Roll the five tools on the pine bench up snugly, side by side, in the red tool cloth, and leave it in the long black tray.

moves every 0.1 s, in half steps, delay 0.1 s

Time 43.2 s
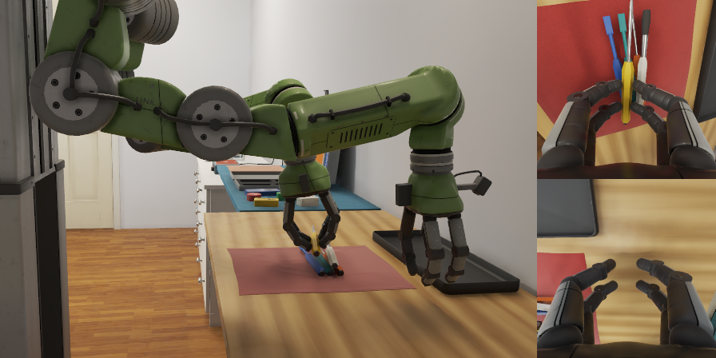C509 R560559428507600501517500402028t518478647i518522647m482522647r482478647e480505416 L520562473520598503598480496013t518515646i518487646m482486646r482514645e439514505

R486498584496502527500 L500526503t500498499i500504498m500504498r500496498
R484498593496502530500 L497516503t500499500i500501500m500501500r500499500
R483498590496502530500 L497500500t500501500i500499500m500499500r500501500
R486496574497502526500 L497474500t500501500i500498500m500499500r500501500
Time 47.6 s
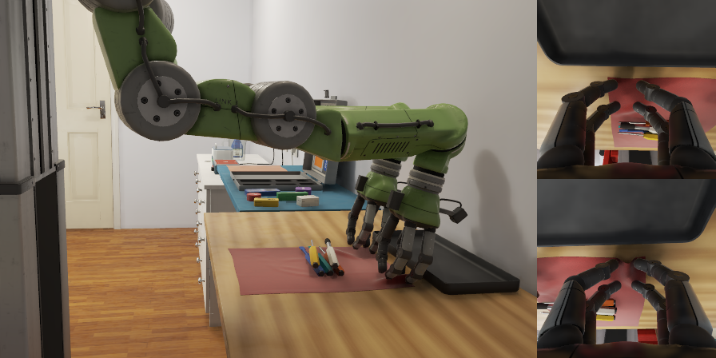C509 R555570458475597496516500401019t518483647i518518646m482514647r482485647e499503432 L548570501475597496515500401024t518520647i518480646m482484647r482517646e487502506

R494506501t501506500i500495500m500494500r500505500 L498504496t501495500i500504500m500505500r500496500
R494506501t501507499i500495500m500494500r500505500 L497504497t500495500i500504500m500505500r500496500
Rt501507499i500495500m500494499r500505500 Li500504500m500505500r500496500
R497506497t500507499i500495500m500494499r500505500 Lt500495500i500504500m500505500r500496500
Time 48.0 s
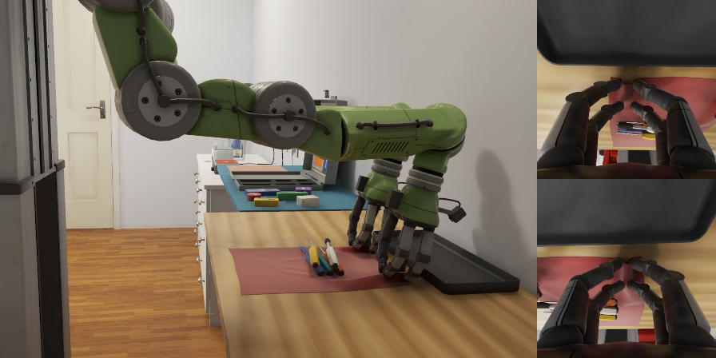C509 R555570459475597497516501401009t518488647i518512647m482507647r482490647e499503432 L548570500475597496515500401015t518516647i518485646m482490647r482513646e487502506

Rt500506500i500495500m500494500r500506500 Lt500495500i500504500m500505500r500496500
Rt500505500i500495500r500507499 Lt500495500i500504501m500506500r500496501
Rt500506500i500495500m500495499r500508499 Lt500494500i500504501m500506500r500496501
Rt500507499i500493499 Lt500494500i500505500r500494500
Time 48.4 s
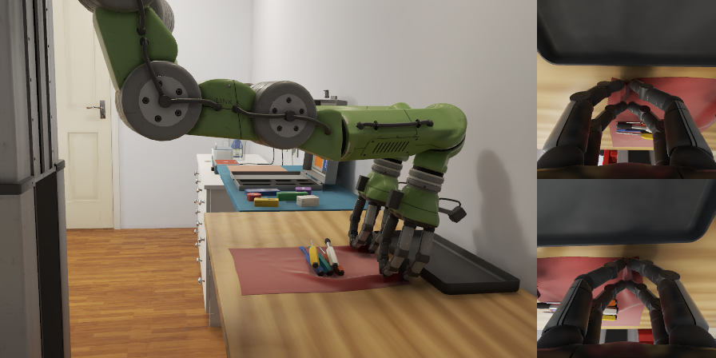C509 R555570459475597496516500401000t518493647i518509647m482505649r482492648e499502432 L548570499475597496515500401007t518512647i518489646m482495647r482509647e487502506

Rt500508496i500490496m500488494r500512494 Lt500494500i500506500r500492499
Rt500520489i500473485m500472483r500529483 Lt500494499r500491498
R494506498t500530481i500460472m500459469r500541470 L496504499t500493499i500506499
R488492498500500500500t500533478i500457468m500456465r500544465 L490494497501500498500t500497499i500503499r500494498
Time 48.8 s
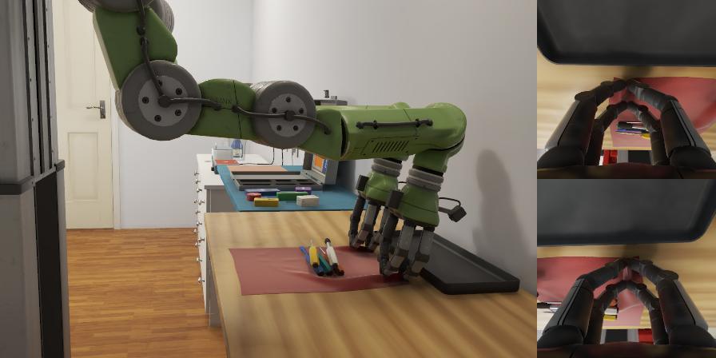C509 R555569459475597496516500401000t518493648i518508648m482505648r482494648e499502432 L548569500475597496515500401000t518508648i518492648m482495649r482507649e487501506

R481478498501500496500 L483480496501500496500t500486493i500519490m500522488r500479489
R477466499501500493500t500530481i500460472m500459469r500541470 L477468494501500493500t500475485i500534478m500536476r500464476
R477464499501500493500t500531480i500459471m500458468r500542468 L478462492501500493500t500470481i500541471m500542468r500458469
R484476500t500532478i500459470m500457465r500543466 L484476495t500468479i500543468m500544465r500456466
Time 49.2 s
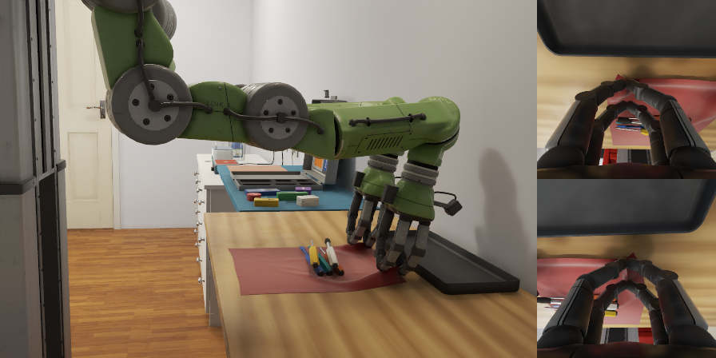C509 R553566459478598497516500401000t518494648i518507646m482504648r482495648e495503431 L547566499478598497515500401000t518507648i518492647m482496648r482506648e482502506

hold
Rt500528483i500465478m500463474r500537474 Lt501470481i500539473m500541469r500460470
Rt500522488i500473485m500471482r500529482 Lt501476486i500532480m500534477r500466478
Rt500518490i500478489m500476486r500524486 Lt500482491i500524488m500526485r500475486
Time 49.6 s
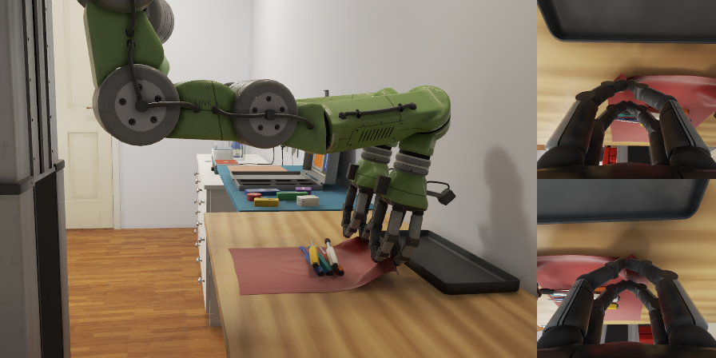C509 R551563459480598497516500401000t518493648i518506646m482504648r482495648e493502430 L545563498480598497515500401000t518507648i518493647m482496648r482505648e480501506

Lt500483491i500523488m500525486
R493496499m500475486 L493496499
R493496499t500522489i500475486m500471483r500529483 Lr500475486
Rt500520490i500475487m500473484r500527484
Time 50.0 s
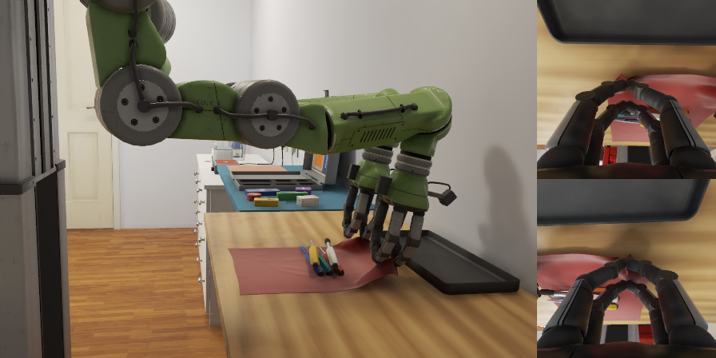C509 R551563459480598497516500401000t518493648i518507647m482504648r482494648e493502430 L545563498479598497515500401000t518507648i518493647m482496648r482505648e480501506

Rt500518491i500478489m500475486r500525486
hold
hold
hold
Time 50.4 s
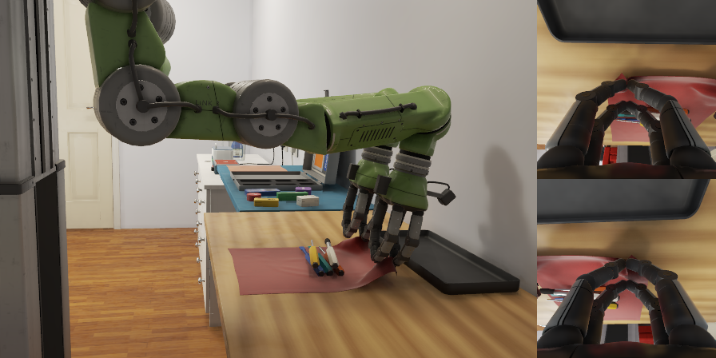C509 R551563459479598497516500401000t518493648i518506647m482504648r482494648e493502430 L545563498479598497515500401000t518507648i518493647m482496648r482506648e480501506

hold
hold
hold
R497500500
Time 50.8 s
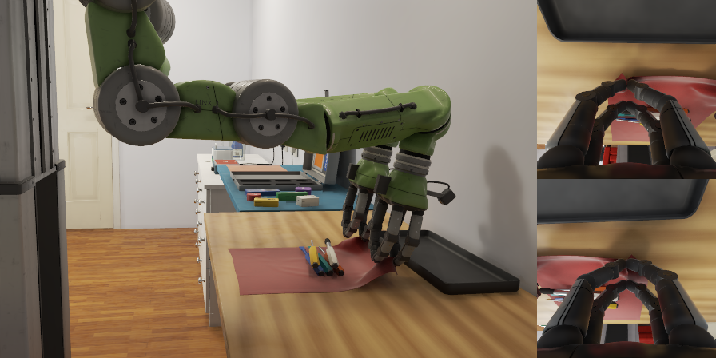C509 R551563459480598497516500401000t518493648i518507647m482504648r482494648e492502430 L544563498479598497515500401000t518507648i518493647m482496648r482506648e480501506

hold
L497498500
hold
R496498499 L496498499
R478486495501500493500 L478486495501500493500
R454470493503500484500 L455472492503500484500
R425458488503500477500t501519490i500476487m500474485r500526485e451508484 L426460489503500477500t500481490i500524487m500526484r500474485e395530499
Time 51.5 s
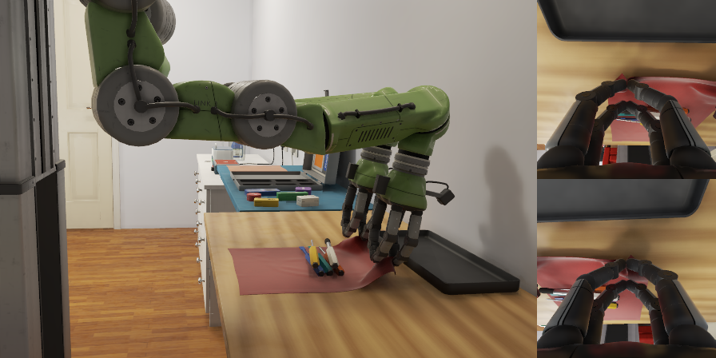C509 R550562459481598497516500401000t518493648i518507647m482504648r482494648e490503430 L544563498481598497515500401000t518507648i518493647m482496648r482506648e478502506

R406450485504500473500t501522488i500472484m500469481r500531482 L408452487504500473500t500478488i500529484m500531481r500470482
R393462482504500470500t501525485i500468480m500466477r500535477 L395462484504500473500t500475486i500532480m500535477r500466478
R384482480504500473500t500528483i500465477m500462473r500538474 L389482481505500475500t500472483i500536476m500538473r500462474
R393512482501500483500t500531481i500462474m500459470r500541470 L395510484504500483500t500470481i500539472m500541469r500459470
